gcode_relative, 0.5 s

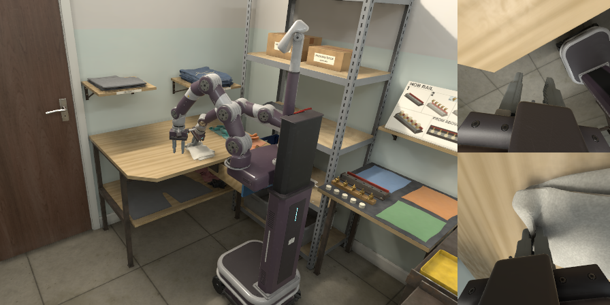R 658 52 837, 46 0 -89, -89 0 -46, 8. L 421 311 945, 1 0 -100, -64 -77 0, 35. Base. Camera -1019 1168 1744, 69 -58 -43, -62 -78 6

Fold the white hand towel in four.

T1 G91 G1 X10.7 Y-0.6 Z-0.7 A-0.3 B0.0 C-0.1 S43.7
